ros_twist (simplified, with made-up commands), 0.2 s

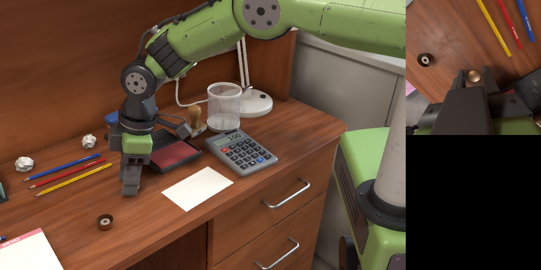R 174 551 775, -7 19 -98, 94 34 0, 40. Camera -459 350 1285, 85 7 -53, 9 -100 0

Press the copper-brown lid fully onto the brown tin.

twist: {linear: {x: 0.000, y: 0.000, z: -0.002}, angular: {x: -0.01, y: 0.01, z: 0.00}}
gripper: {position: 0.027}
